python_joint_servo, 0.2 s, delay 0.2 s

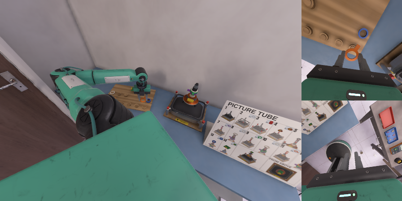R joints 121 63 -103 123 -71 95 -131, 454 -291 339, 1 0 -100, 17 -99 1, 18. L joints 112 112 -123 125 -104 84 74, 312 546 100, 0 0 -100, 85 -53 0, 41. Torso joints 633. Base. Head 59 47. Camera 94 69 644, 35 58 -73, 86 -52 0
right.servo_j([2.103, 1.097, -1.796, 2.141, -1.244, 1.653, -2.284])
right.gripper.move(0.018)
left.servo_j([1.952, 1.951, -2.155, 2.175, -1.816, 1.460, 1.296])
left.gripper.move(0.041)
torso.move(0.633)
base.move(0.000, 0.000, 0.000)
head.move(1.030, 0.819)

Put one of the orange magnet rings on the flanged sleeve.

right.servo_j([2.103, 1.098, -1.796, 2.142, -1.244, 1.653, -2.283])
left.servo_j([2.020, 1.785, -2.128, 2.192, -1.715, 1.526, 1.147])
left.gripper.move(0.032)
head.move(1.027, 0.819)
